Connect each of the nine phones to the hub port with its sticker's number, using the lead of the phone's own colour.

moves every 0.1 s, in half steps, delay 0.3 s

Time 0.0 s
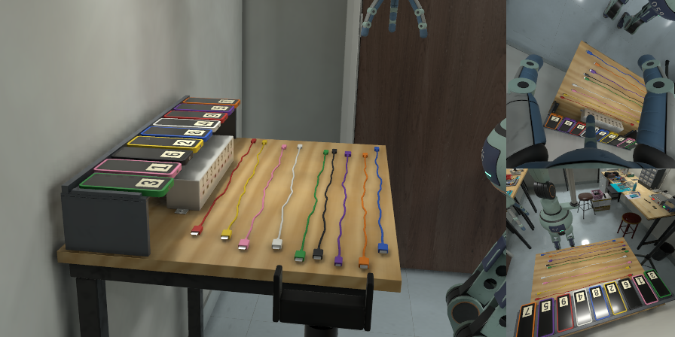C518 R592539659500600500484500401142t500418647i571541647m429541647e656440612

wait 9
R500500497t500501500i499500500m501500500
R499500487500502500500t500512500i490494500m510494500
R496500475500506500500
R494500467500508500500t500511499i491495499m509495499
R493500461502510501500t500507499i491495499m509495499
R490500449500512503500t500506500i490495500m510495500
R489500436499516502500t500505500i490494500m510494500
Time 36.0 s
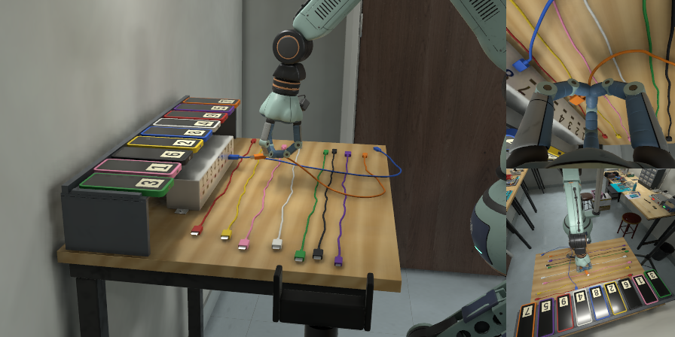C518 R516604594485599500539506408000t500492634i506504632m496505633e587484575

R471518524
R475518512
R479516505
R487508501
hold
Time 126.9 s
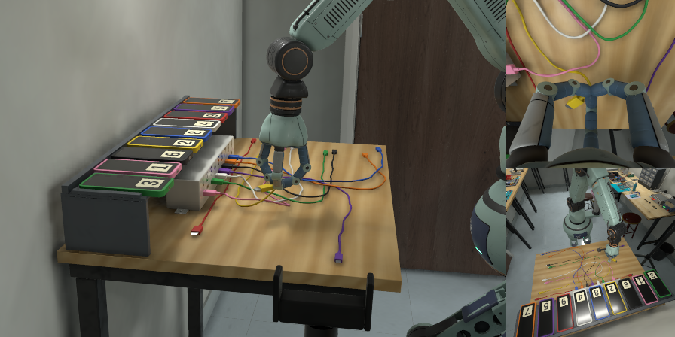C518 R518604542495600500571503430000t500493632i507504632m495504633e586484556

R459514564503520500500
R458518553503510500500
R459520537
R463518525
R468518514
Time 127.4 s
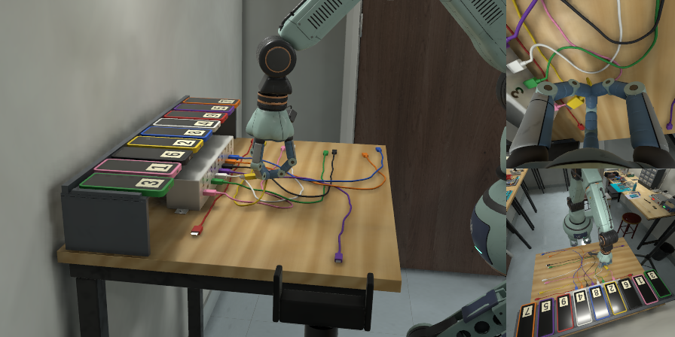C518 R511605560494600503549505413000t500493632i507504632m495504633e581487562

R474516506
R480512503
R489508502499500502500
hold
hold
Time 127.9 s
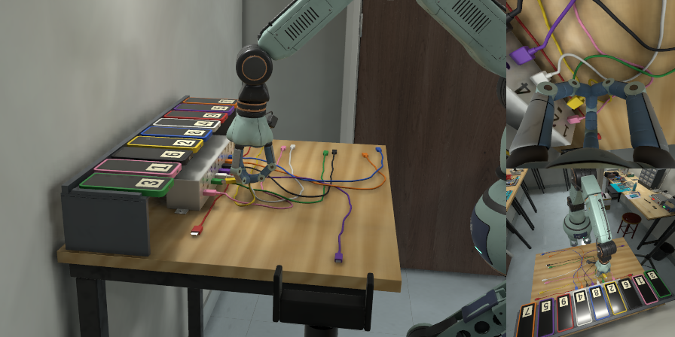C518 R501611566495600503549506413000t500493632i507504632m495504633e574495564

hold
R498500499502500501500
R493500495504502501500
R487500491509502501500
R484502488512502501500
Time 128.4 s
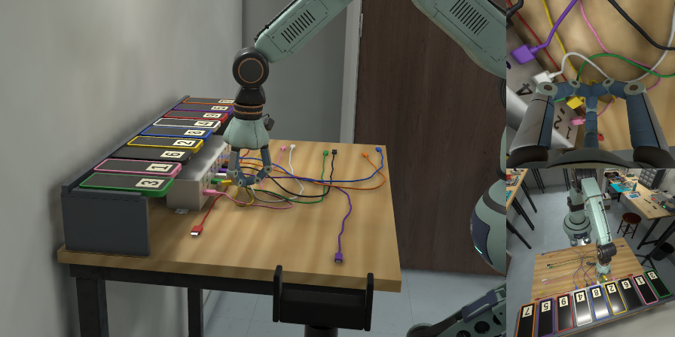C518 R499612566494600503548505413000t500493632i507504632m495504633e573496564

R485504490510502500500
R489502495507500500500
R493502500
R493500503500500500500
R493500503
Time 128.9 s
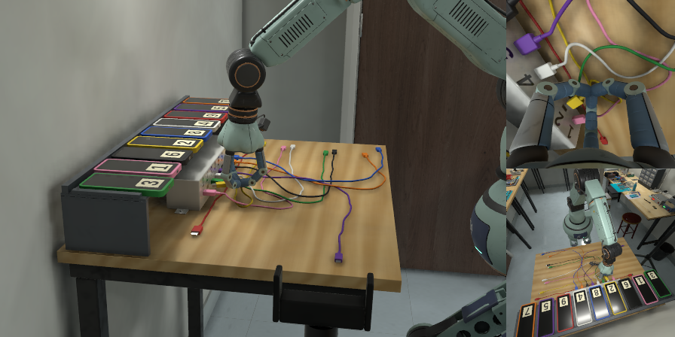C518 R496612564493599510547512413000t500493632i507504632m495504633e571498561

R493500503
R494500501
R496500495499508502500
R498500489500516503500
R496500488500520503500
